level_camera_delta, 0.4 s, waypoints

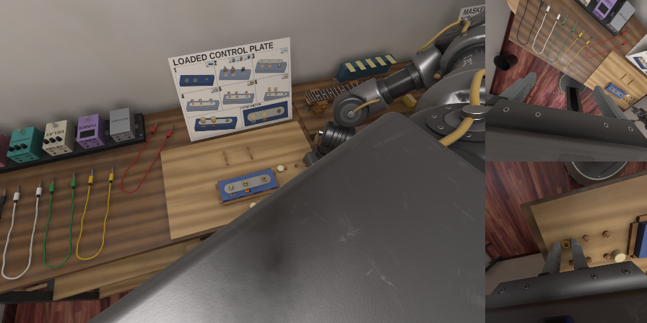R 246 703 357, 0 100 0, -96 0 -27, 21. L -519 247 210, 0 100 0, 81 0 58, 110. Head -36 60. Camera 747, 0 87 50, 100 0 0

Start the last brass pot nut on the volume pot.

R500508500500500500500 L500500500 E503500
